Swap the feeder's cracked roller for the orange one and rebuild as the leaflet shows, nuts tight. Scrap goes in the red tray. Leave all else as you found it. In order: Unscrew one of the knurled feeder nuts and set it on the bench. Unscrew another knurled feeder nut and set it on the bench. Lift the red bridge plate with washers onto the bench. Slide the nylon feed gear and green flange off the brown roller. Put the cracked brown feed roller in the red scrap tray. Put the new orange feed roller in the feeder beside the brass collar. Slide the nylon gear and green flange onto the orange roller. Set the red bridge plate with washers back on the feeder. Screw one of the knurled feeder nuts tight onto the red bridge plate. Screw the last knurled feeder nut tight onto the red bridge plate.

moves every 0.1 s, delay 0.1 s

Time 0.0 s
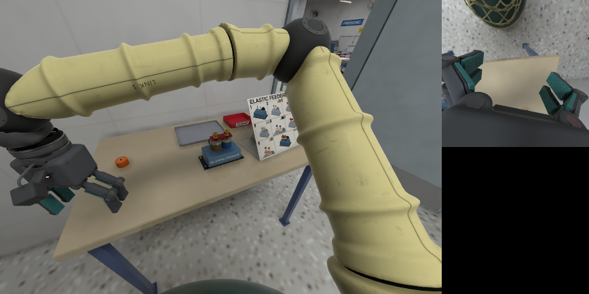C536 R427575298500600500400500497112e540506341

hold
R500499500
R500496500e500496500
R500491500e500491500
R500487500e500487500
R500484500e500484500
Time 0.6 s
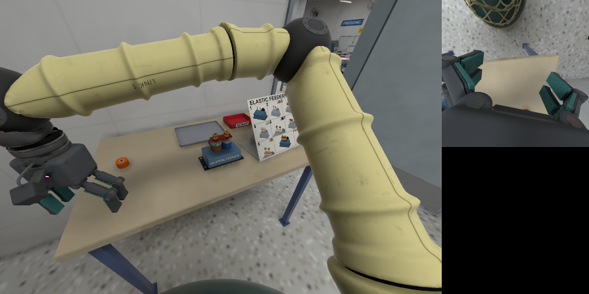C536 R427574298500600500400500497112e540505341

R500481500e500481500
R500477499e500479500
R500474499e501477499
R500475500e501478499
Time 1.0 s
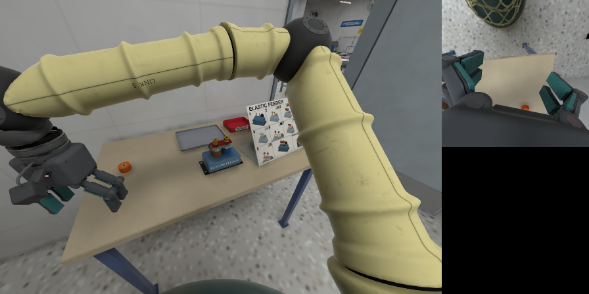C536 R427573298500600500400500497112e540504341

R500479500e500480500
R500481500e500480500
R500481500e500480500
R500481500e500481500
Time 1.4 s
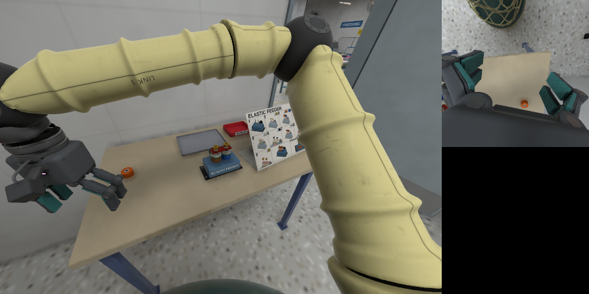C536 R428573298500600500400500497112e540504341

R500482500e500481500
R500480500e500481500
R500480500e500481500
R500481500e500481500
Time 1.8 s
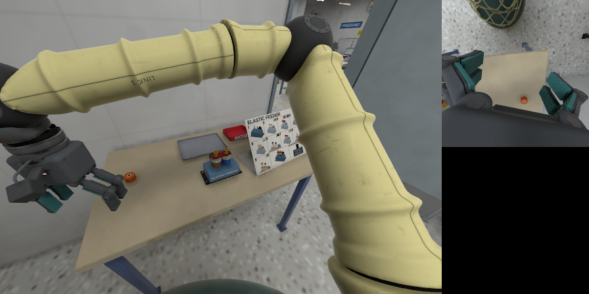C536 R428572298500600500400500497112e540504341

R500481500e500481500
R500481500e500481500
R500481499e499481500
R500481499e499481500
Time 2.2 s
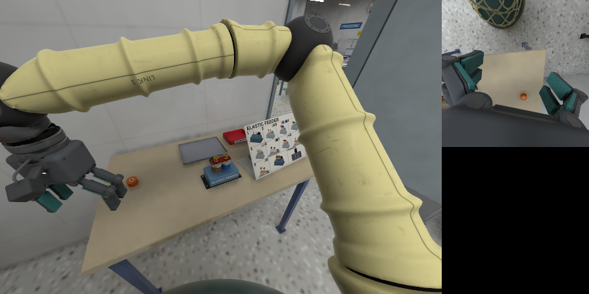C536 R428573298500600500400500497112e540504341

R500482500e500481500
R500482500e500481500
R500482500e499481500
R500480500e500480500
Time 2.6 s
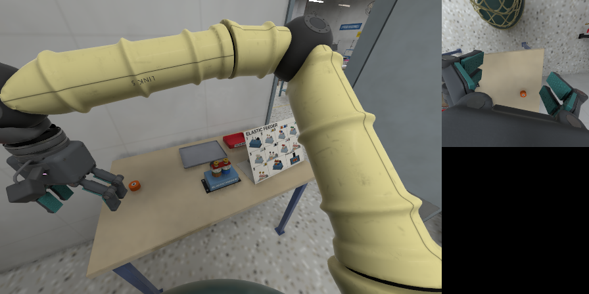C536 R428573298500600500400500497112e540504341

R500479500e500480500
R500479500e500480500
R500480500e499480500
R499480500e499480500
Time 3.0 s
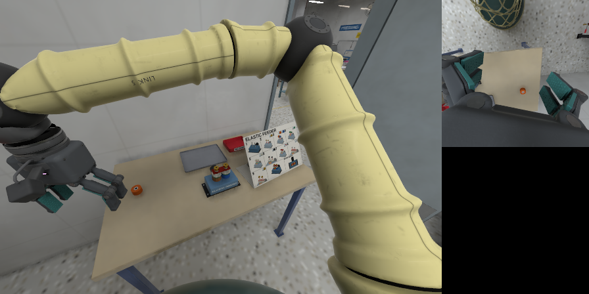C536 R428573298500600500400500497112e540504341

R499481499e499480500
R500480499e500480500
R500480500e500480500
R500480500e500480500
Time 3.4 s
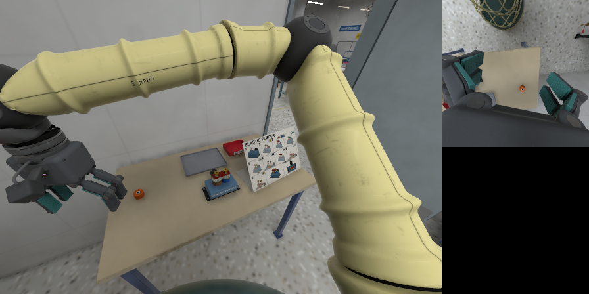C536 R427573298500600500400500497112e540504341

R500481500e500480500
R500483500e500481501
R500486500e499482501
R500490500e499487501
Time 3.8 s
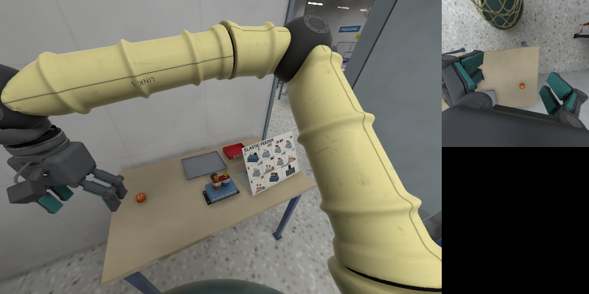C536 R427574298500600500400500497112e540505341

R500494500
hold
hold
hold
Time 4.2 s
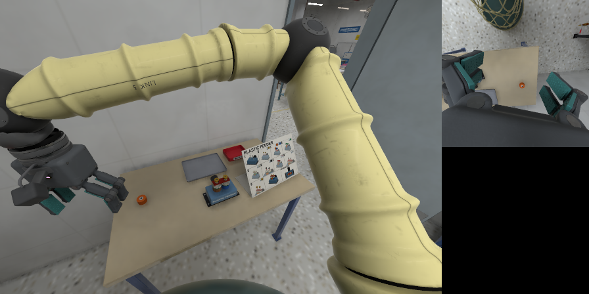C536 R427575298500600500400500497112e540506341

hold
hold
B502500508
B505500524
R499500500 B509500541
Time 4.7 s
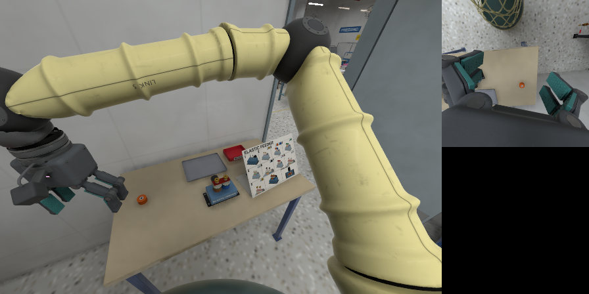C536 R427574299500600500400500497112e537506343

R497501500 B512501552
B513501556
B512501551
B509500539
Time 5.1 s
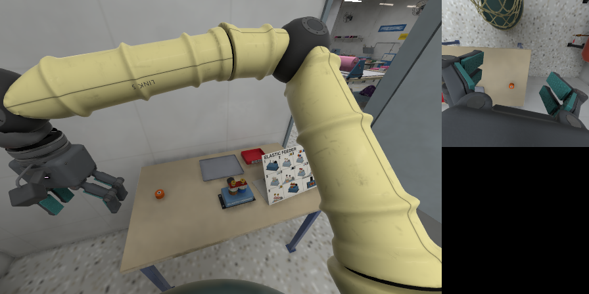C536 R427575298500600500400500497112e537506342

B505500522
hold
R502499500
hold
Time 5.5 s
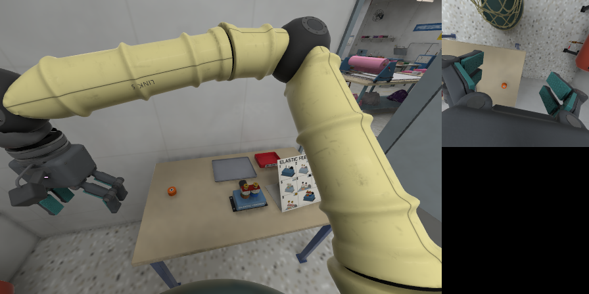C536 R427574298500600500400500497112e540506341

hold
hold
hold
hold
